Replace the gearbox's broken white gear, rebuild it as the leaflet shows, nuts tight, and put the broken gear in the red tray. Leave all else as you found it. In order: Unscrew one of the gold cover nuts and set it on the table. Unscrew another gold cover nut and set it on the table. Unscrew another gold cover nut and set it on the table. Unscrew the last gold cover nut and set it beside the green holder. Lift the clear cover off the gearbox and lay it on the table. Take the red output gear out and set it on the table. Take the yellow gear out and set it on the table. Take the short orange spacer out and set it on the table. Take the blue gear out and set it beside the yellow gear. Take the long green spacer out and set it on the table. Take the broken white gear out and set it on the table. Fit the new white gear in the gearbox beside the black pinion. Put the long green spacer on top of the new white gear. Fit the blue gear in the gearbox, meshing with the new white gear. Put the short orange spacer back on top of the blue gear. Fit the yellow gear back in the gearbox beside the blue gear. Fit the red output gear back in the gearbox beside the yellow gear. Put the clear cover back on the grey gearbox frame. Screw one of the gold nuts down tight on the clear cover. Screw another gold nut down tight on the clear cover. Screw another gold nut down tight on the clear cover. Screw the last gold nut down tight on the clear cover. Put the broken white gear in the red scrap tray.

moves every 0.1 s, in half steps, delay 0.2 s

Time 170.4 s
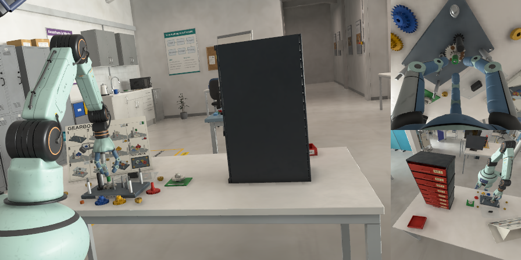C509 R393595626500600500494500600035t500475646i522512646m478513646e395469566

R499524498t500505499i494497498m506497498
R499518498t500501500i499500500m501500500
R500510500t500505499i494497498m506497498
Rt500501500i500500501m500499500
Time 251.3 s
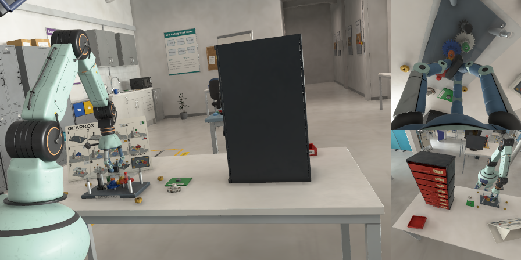C509 R401591622500600500525500597009t500483645i506509642m495509642e398465562

R497498499
R497500499
R499502498
R500506500
R500508500
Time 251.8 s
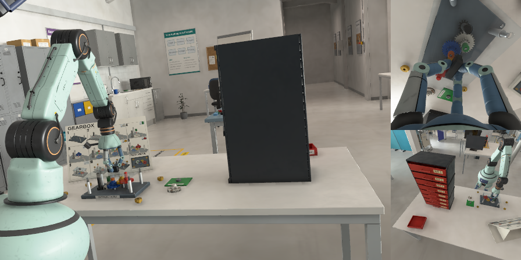C509 R401591622500600500525500597009t500483645i506509642m495509642e398465562

R500508500
R500506500
R500504500
hold
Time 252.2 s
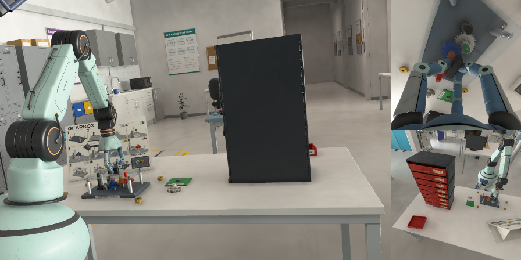C509 R401593622500600500525500597009t500483645i506509642m495509642e398466563

hold
hold
R500502500
R500504500
R500506500
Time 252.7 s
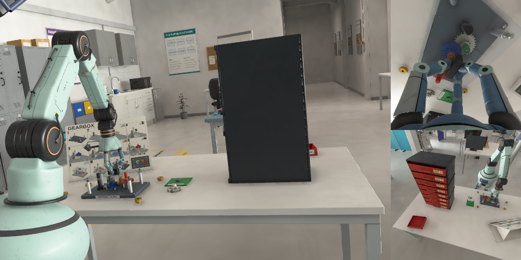C509 R401594622500600500525500597009t500483645i506509642m495509642e398467563

R500504500
R500502500
hold
hold
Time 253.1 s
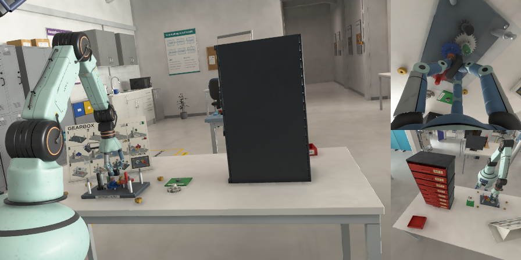C509 R401595622500600500525500597009t500483645i506509642m495509642e398467564

R500502500t500516492i486489489m514489489
Rt500499500i499500500m501500500
Rt500498500i502501500m498501500
Rt500496500i503502500m497502500
Rt500490500i511505501m488505501
Rt500488501i514505503m485505503
Rt500494501i514504504m485504504
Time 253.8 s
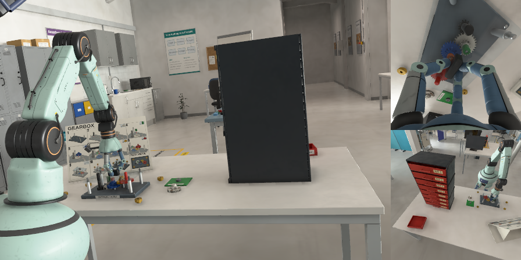C509 R401595622500600500525500597016t500479645i509511642m492511642e398467564

Ri509502503
R500490500i505501501m495501501
R500472500
R491466505500492500500i502500500m498500500
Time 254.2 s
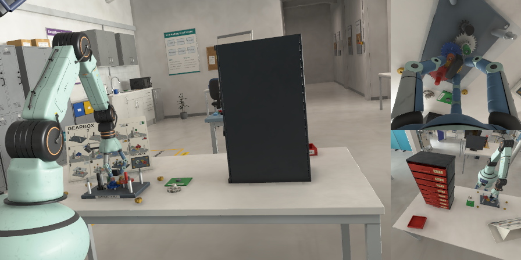C509 R401595622500600500525500597041t500470646i523515646m477515646e398467564

R478474517500476500500
R459482533500458500500
R443490546500444500500
R431494556500432500500
